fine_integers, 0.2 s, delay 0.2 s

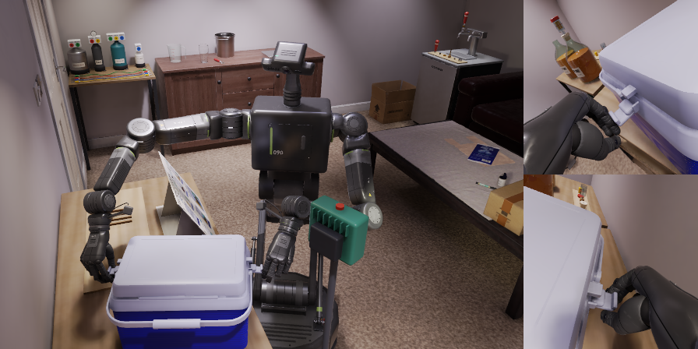R 578 -501 920, 3 25 -97, 99 -14 0, 6, tips 15 37 125, 24 59 126, 7 57 125, -10 40 66, -22 40 59. L 525 -39 918, 13 -24 -96, -98 12 -17, 1, tips 15 -37 124, 22 -50 123, 6 -57 125, -10 -40 66, -21 -39 59. Base. Camera 1511 40 1817, -87 -9 -49, -10 100 0
57800,-50087,92022,-22330,-19411,-2851,555,1479,3722,12457,2402,5888,12605,666,5666,12514,-989,4014,6623,-2164,3950,5910,52483,-3924,91756,20009,-23059,4232,118,1470,-3707,12449,2185,-4981,12332,598,-5668,12524,-1034,-3981,6595,-2105,-3904,5932,0,0,0

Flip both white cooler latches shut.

57796,-50272,94336,-22288,-19421,-2870,402,1488,3736,12457,2338,5584,12498,693,5671,12550,-976,4063,6589,-2114,3896,5901,52298,-4895,94520,19827,-23202,4301,643,1457,-3715,12449,2505,-6080,12654,647,-5642,12530,-1050,-3992,6617,-2107,-3884,5942,13,0,-15
